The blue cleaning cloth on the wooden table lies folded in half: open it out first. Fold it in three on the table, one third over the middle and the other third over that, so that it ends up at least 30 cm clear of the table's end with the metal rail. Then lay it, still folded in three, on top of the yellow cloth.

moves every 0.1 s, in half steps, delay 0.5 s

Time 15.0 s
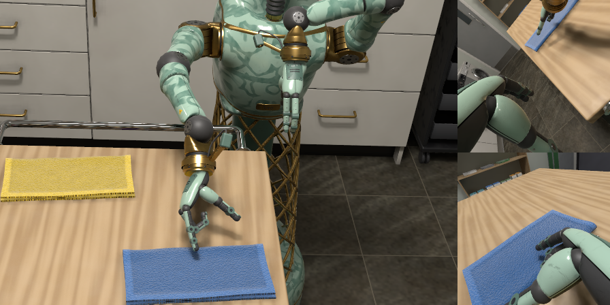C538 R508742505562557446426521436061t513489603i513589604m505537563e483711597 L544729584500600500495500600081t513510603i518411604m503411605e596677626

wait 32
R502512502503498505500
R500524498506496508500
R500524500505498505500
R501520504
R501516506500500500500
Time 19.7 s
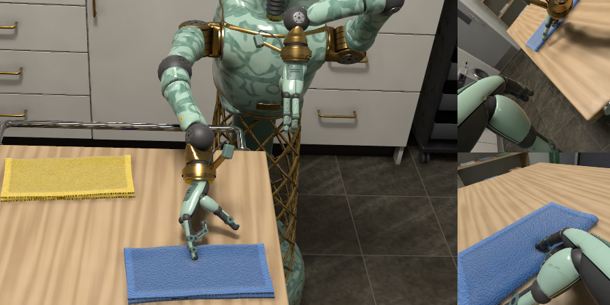C538 R508749509559564451426520436062t513489603i515591603m505537563e481711598 L544729584500600500495500600081t513510603i518411604m503411605e596677626

R514502593514502509500e483476523
R512502583515502507500i497497500
R509502568511500505500
R505500542507500504500i497496500
R502494517i498495501
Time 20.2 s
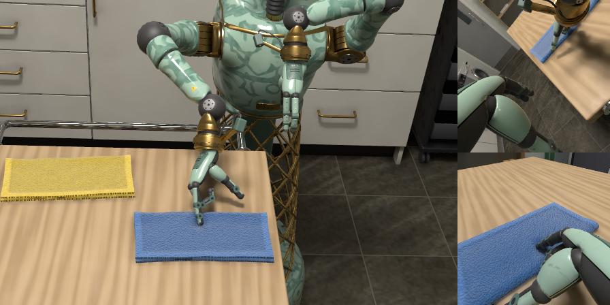C538 R511749533553574457423520439061t513489603i513590603m505537563e471698607 L544729584500600500495500600081t513510603i518411604m503411605e596677626

R503480505i499494502
R503462503i500494502
R503460505i501499501
R503470505i502505499
R502484502i502506499
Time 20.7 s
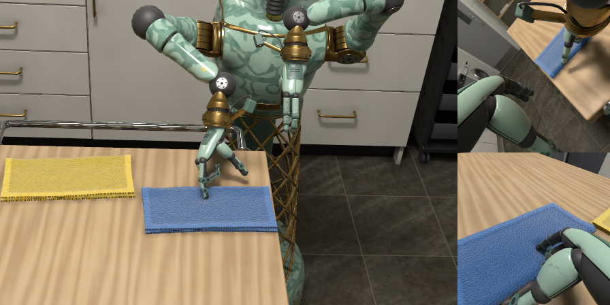C538 R513748547548579462422520441060t513489603i511587603m505537563e469693611 L544729584500600500495500600081t513510603i518411604m503411605e596677626

Ri501505499
hold
hold
hold
hold
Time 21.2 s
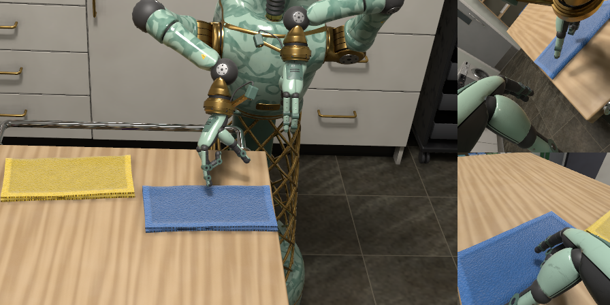C538 R513740548549579463422521441060t513489603i513587604m505537563e469690613 L544729584500600500495500600081t513510603i518411604m503411605e596677626

hold
R502500500
hold
hold
hold
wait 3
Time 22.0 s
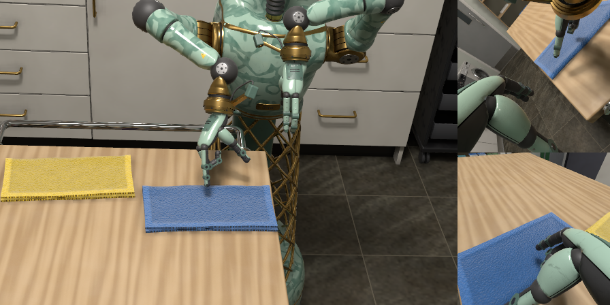C538 R513740547549579463422521441061t513489603i513589604m505537563e469690613 L544729584500600500495500600081t513510603i518411604m503411605e596677626

hold
Li499500500m500504500
Li498500500m500524497
Li496500500m501545480
Li496500500m501546466
Lm501529461
Lm500511478
hold
Lm501501496
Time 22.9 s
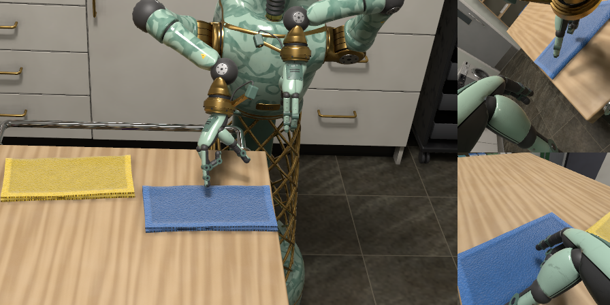C538 R513741547549579463422521441061t513489603i513589604m505537563e469690613 L544729584500600500495500600075t513510603i516411604m504434602e596677626

hold
hold
hold
hold
hold
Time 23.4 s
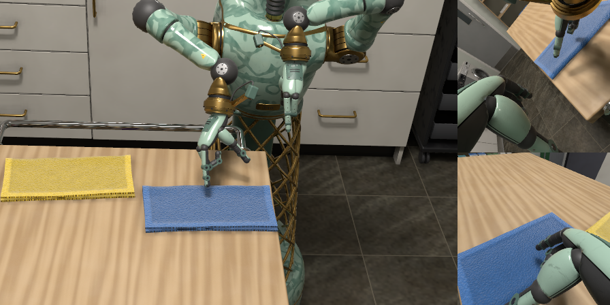C538 R513741547549579463422521441061t513489603i513589604m505537563e469690613 L544729584500600500495500600060t513510603i513412604m505463566e596677626

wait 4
R489498493498492502500t500513502i500487502 L498504481498498508500t500492501i500509501
R477498483497484505500t500517502i500483502 L493508457496496516500t500489501i500512501
R467500472494478509500t500515501i500485501 L487512438495496523500t500487501i500512501
R460500466493474511500t500510500i500489500 L484516425491494529500t500488500i500507499
R457498466493472511500t500509500i500491500 L484516418491492531500t500488500i500507499
R455496465491470510500t500506500i500496500 L484516416491494533500t500489500i500509499
R455496465490468510500i500496500 L482516416491494533500t500496500i500502500m500500499
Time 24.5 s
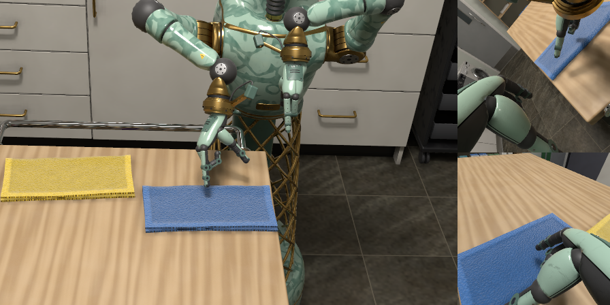C538 R511740546549579464424519438052t513495604i513583605m505537563e467691614 L544730581496600500494500600054t513507604i513417606m506464563e596679624

R457498466491470510500t500503500 L482516416491492533500t500499500i500502500
R457498466491470512500t500499500 L483518414491492533500i500502500
R457498466491468512500t500504499i500494499m500500499 L485518414491494533500t500495499i500508499m500500499
R458500466491470512500t500502500i500500499 L484518416489494532500t500500499i500501500m499500500
R462500467491472510500i500501500 L483518420489492530500t500494500i500505500
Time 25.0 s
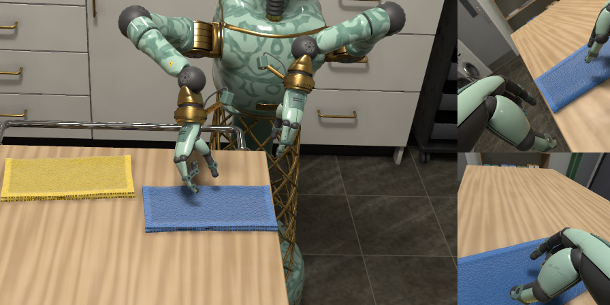C538 R499740536550582473442508419028t513511605i513567606m505537563e459697615 L538734558469595493488503599029t513489605i513432605m506464563e596688613

R472506469494478509500 L488520434493494523500t500500501i500498500m500500501
R484516472496486507500m500500501 L493524449495496515500
R496524474497494503500 L498528463496498509500t500501500
R503526478498498502500 L503528476
R504516491 L504518491
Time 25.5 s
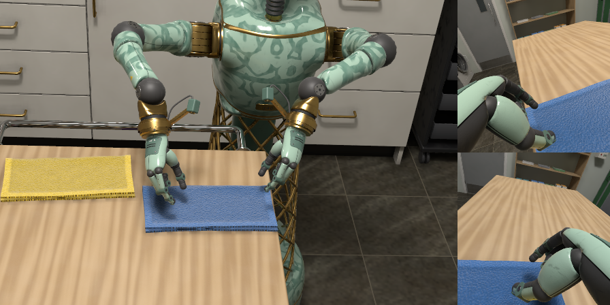C538 R486740526549585481468497405023t513514605i513563605m505537562e459706610 L531739533443581483480506598025t513487604i513436605m505464562e590703604

R503506503
hold
hold
hold
hold
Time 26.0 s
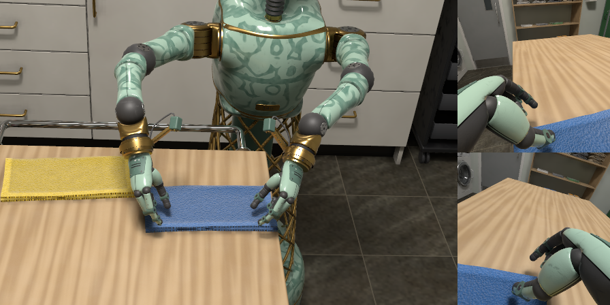C538 R483745517548586484477494403024t513514605i513565605m505537563e466713603 L529746520436574480477506597024t513486604i513435605m505464563e581716601

R504500509
R506500512
R506498512
R504498511
hold
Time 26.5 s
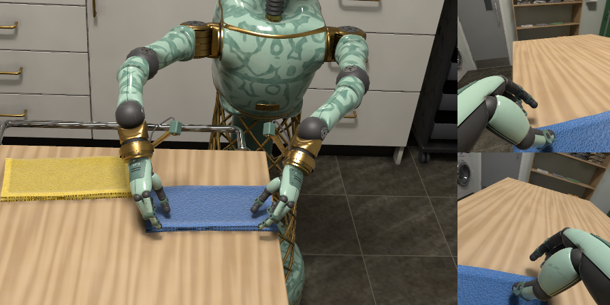C538 R483746517547586483477494403024t513514605i513565605m505537563e467713603 L529746520436574480477506597025t513486604i513435605m505464563e581716601

hold
R505510507 L504510511500504500500
R505518507 L505518513500508500500
R505518507 L503518513500508500500
R505512507 L504514511
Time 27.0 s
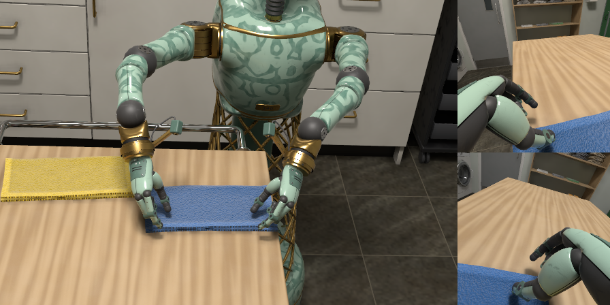C538 R483746517547586483477494403024t513514605i513565605m505537563e465713604 L529746520436574480477506597025t513486604i513435605m505464563e581716601

R503510507 L504510511
R503510507 L504510511
hold
Rt499499499 Lt499501500
Rt498499499
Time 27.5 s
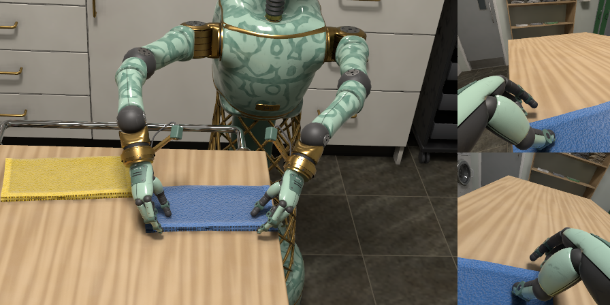C538 R483749517547586483477494403024t513514605i513565605m505537563e465714604 L529750521435574483481506598025t513486604i513435605m505464563e582718600

Lt498502500
Rt498503500i500496500 Lt498497500i500504500
Ri500495500 L500502508498500500500t498496500
R503502507t499504501i500495500
R505502507t499504500i500495500 L502502509498500500500t498496500i499504500
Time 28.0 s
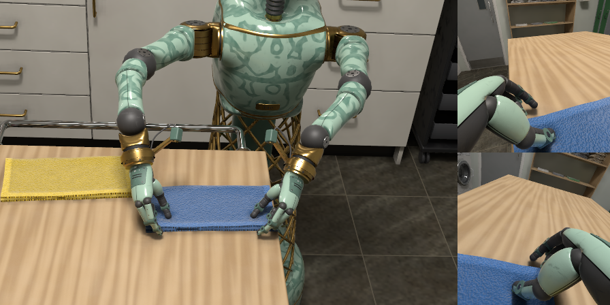C538 R483750518547586483477494403024t514514604i513565605m505537563e465715603 L530751521435574483481506598023t514485604i513435605m505464563e582719600

R505504507t499504500i500495500 L502502509
R505504507t499504500i500495500 L502502509t499497500i500504500
R502502509t499504500i500495500 L502502509498500500500t498497500i500504500
R502502509493500503500t499504500i500494500 L500502508494500499500t498497500i500504500
R504502509487500505500t498504500i500494500 L500500508488498497500t498497500i500504500
R504500509481500504500t498504500i500494500e476502515 L502500511482498496500t498496500i500504500
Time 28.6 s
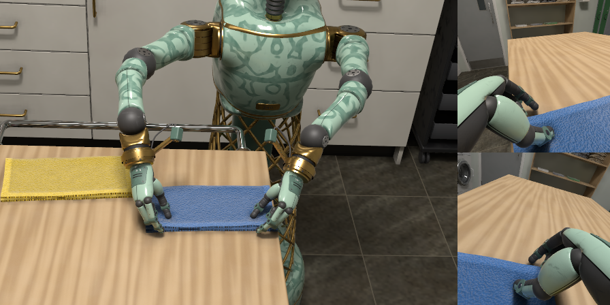C538 R484750518547586483477494403017t514518604i513559605m505537563e464714604 L529751522435574482482507598017t514481604i513440605m505464563e583718600

R502502509478500505500t498504500i500494500e476504517 L502502511480500496500t498496500i500504500
R502502509480500506500t498504500i501494500 L502504511480500496500t498496500i500504500
R504502509483500504500t498504500i501493499 L502504511482500498500t498496500i501505500e512502501
R505504507485500503500t498504500i501493499 L500504508486502499500t498497500i501505500
R505504507489500502500t498505500i501494499 L501502506488502497500t497497500i500505500
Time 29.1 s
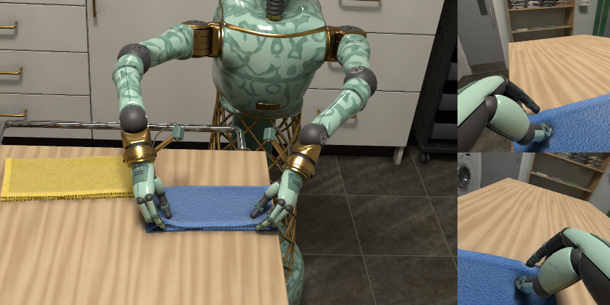C538 R484750520546586477477487404009t514523604i513551606m505537563e459713607 L529750523436574477481513597011t515478604i513445605m506464563e586714601

Rt498505500 Lt497497500i500505500
Rt498506500i501494498 Lt497497500i500505500
Rt498503499i500496499 Lt498497500i501506499
R503504503500500502500t499509497i502490497m500500498 Lt498496500i501507499
Rt499513495i502486494m500500497 Lt497495500i501507498
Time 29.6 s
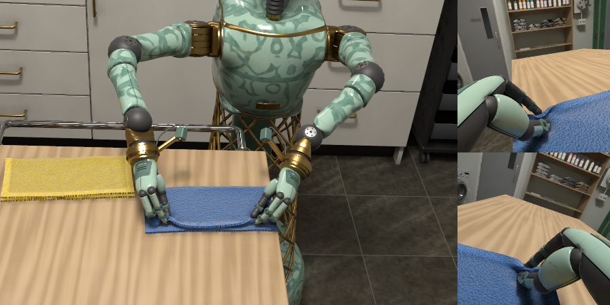C538 R484750521543583463478470407000t515528605i514545606m505537563e456711611 L529750525438571466482529594001t515471604i514451605m506464563e589714601

Rt500515495i503484494 Lt498494500i501504499
R504504501t499515495m500500497 Lt498494498i501507498m500500499
Rm500500497 Lt498489496i502513496m500500498
Lt499485494i503518493m500500497
Rm500500497
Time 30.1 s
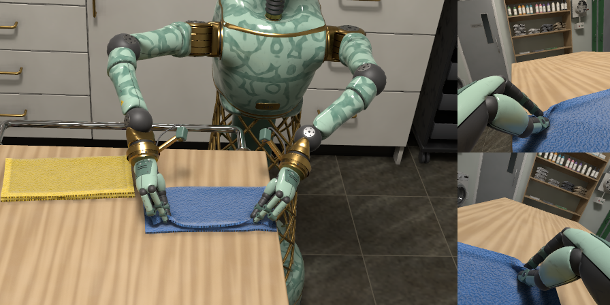C538 R484750521542582462478469408000t515529605i514544606m505537562e456711611 L529750525438571465483531594000t515469605i514454606m506464563e590715601

R503496505 L501494504m500500497
R502484509m500500497 L500482508
R501474513 L502474511m500500497
R502468517m500500498 L500468516
R503474515m500501498 L503476515i503515494m500500497
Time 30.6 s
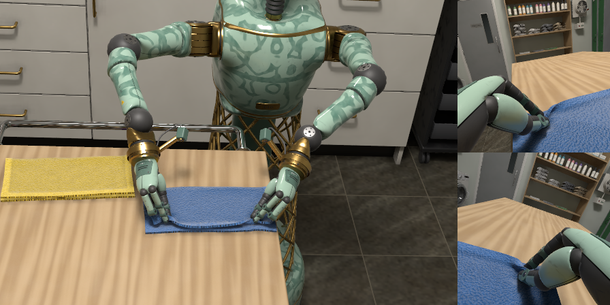C538 R484750521543582462478469407000t515529605i514543606m505537558e456711611 L529750525439571465483531594000t515468605i514456606m506464560e589715601

L504490509
R505498505 Lm500500498
Lm500500498
Lm500499498
hold
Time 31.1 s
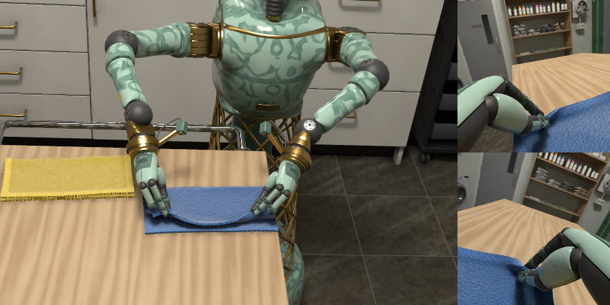C538 R484745522542583462478469407000t515529605i514543606m505537554e454708614 L529745526439571465483531594000t515468605i514456606m506463557e591709602

L503500507
L502498509
hold
hold
R504498509500498500500 L502498509
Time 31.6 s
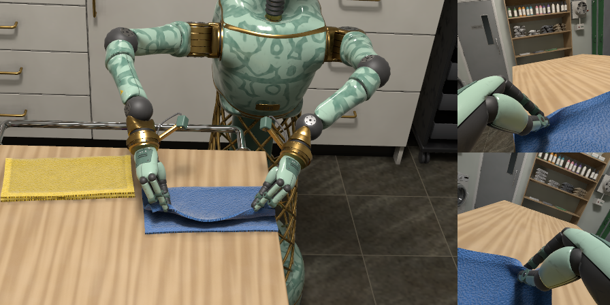C538 R484744522542582462478469407000t515529605i514543606m505538553e454708614 L529744526439571465483531594000t515468605i514456606m506463553e591709602

R502484527503496503500 L500484527504500499500
R499468549506494508500 L497468549507500495500
R497456567510492510500 L497458567510502492500
R497454577512490511500 L497456577512502491500
R496462583514490511500 L496462583515502489500
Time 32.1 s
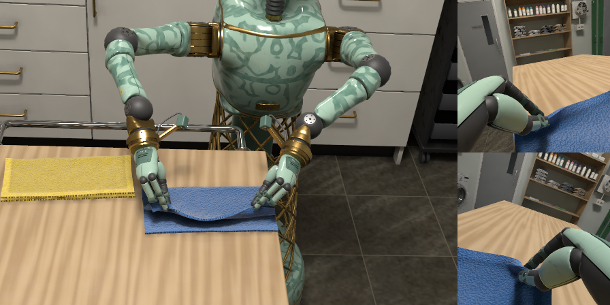C538 R484744523542582463478469407000t515529605i514543606m505538553e454708614 L529744527439571465483531594000t515468605i514456606m506462553e591709602

R493472585514490511500 L497474584517502489500
R493492585516488512500 L497492585516504491500e509468525
R493512585515488514500 L495512587514504491500e506480518
R494532581515490514500 L496532581515502489500
R493544574516490512500 L495544575517502489500
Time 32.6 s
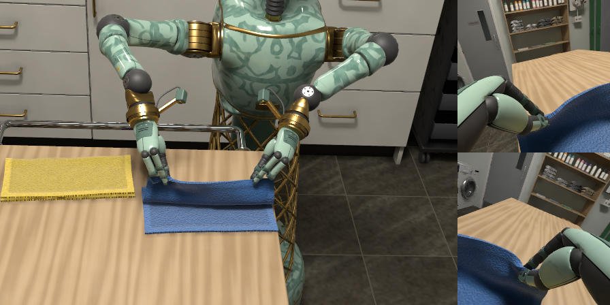C538 R482734538538588472487475404000t515529605i514543605m505538553e446704626 L528734542443577472485524596000t515468605i514456606m506462553e594692610

R496548563514490511500 L494548562514504491500
R499548549514490511500 L495548548514504491500
R500544537514490511500 L498546536514502491500
R500538529512490509500 L500538529512502492500
R502522519507494506500 L500522518
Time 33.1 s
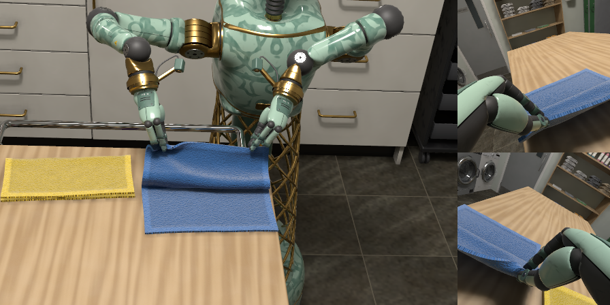C538 R480737561529595488499488401000t515529605i514543605m505538553e439711638 L527737565451586484489511599000t515468605i514456606m506462553e595685616

R502506509 L502506509502500498500
R502500502502500500500 L503500503
hold
hold
hold
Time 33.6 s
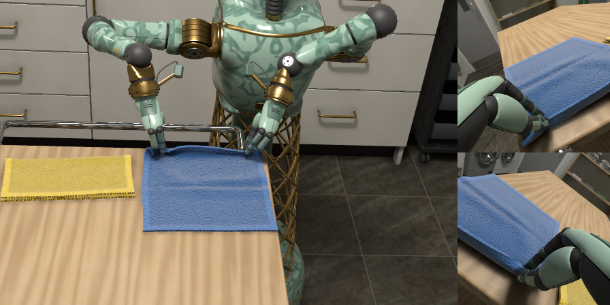C538 R479748572521598501508499400000t515529605i514542605m505538553e438717641 L525748577457590496492500600000t515468605i514456606m506462553e592686615

hold
L502500502
R500498500 L500500500
R500500498
R500500500
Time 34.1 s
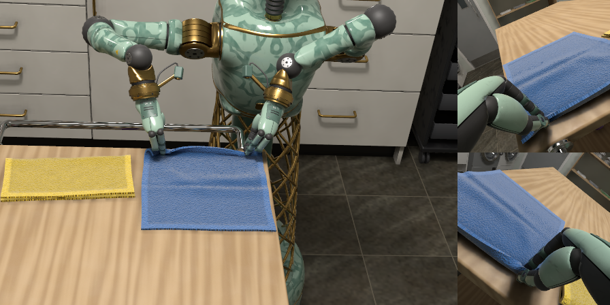C538 R479749572521598502508500400000t515529605i514542605m505538553e438717641 L526749577458591497492500600000t515468605i514456606m506462553e592686615

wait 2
Rt499515495 Lt499486495
Rt498509496i501494497m500499502 Lt498493497i501507497m500500502
Rt498499499i500507500m500498506 Lt498504499i500494500m500500505
Rt498492499i499515500m500499506 Lt498511499i499486499m500502507
Rt498491500i499516500m500500505 Lt498512499i499485499m500501507
Rt498491500 Lt499510500
Rt499496500i499505500m500500502 Lt499505500i499495500
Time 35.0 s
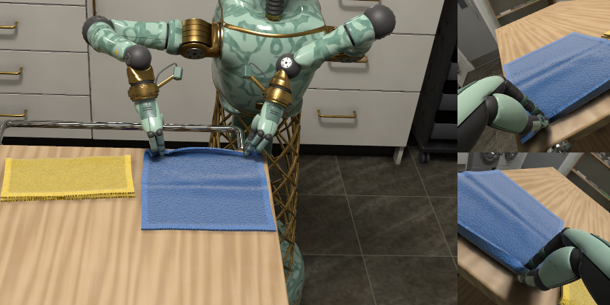C538 R479749572521598502508500400000t515529605i514542605m505538553e438716640 L525749576458591497492500600000t515468605i514456606m506462553e591686614

Rm500500502 Lt500501500
R503496505i500499500 L503496505
R502478511t500501500m500500502 L502480511
R501462513 L501462513
R502458500498502498500 L502458500500500502500
